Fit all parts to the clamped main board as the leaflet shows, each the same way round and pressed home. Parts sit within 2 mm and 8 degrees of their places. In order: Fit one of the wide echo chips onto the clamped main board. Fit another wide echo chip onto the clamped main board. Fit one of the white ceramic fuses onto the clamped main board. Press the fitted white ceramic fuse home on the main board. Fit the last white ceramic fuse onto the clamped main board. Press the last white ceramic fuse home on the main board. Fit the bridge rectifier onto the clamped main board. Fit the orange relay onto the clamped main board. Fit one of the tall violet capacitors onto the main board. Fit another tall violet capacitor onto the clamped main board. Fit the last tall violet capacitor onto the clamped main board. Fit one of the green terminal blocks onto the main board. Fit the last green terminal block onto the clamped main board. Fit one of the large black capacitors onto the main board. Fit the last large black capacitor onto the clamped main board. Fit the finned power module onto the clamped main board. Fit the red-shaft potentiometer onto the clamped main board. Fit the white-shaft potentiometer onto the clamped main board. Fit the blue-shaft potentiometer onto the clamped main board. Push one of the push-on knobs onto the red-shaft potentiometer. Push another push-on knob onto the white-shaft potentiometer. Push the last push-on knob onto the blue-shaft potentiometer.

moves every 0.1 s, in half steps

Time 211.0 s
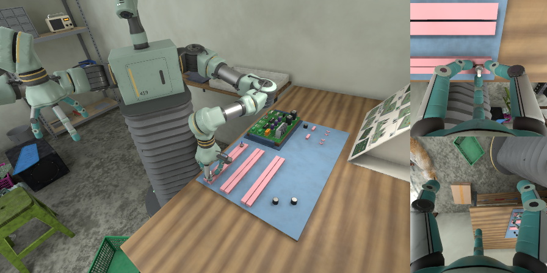C536 R383580384500600500596500527142t500418647i571541647m429541647e320548396 L490649388500600500481500402027t500521647i519489647m481489646e545591431

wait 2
L501498503t500496500i496502500m503502500
Lt500495500m504502500
Lt500495500i495503500m504502500
Lt500495500i495503500m504503500
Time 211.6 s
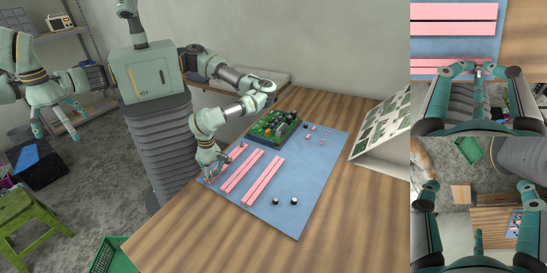C536 R383580384500600500596500527142t500418647i571541647m429541647e320548396 L490649388500600500481500402019t500517647i515491647m485491646e545591431

Lt500495500i495503500m504503500
Lt500495500i495503500m504503500
Lt500497498i496502498m503502498
Lt500491495i489507493m511506493
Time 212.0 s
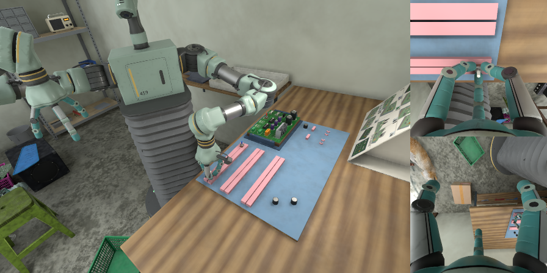C536 R383580384500600500596500527142t500418647i571541647m429541647e320548396 L490649388500600500481500402013t500514647i512493648m487492647e545591431

Lt500486491i482511487m518510488
Lt500484491i480512486m520511487
L499496502i480511487
L499486502
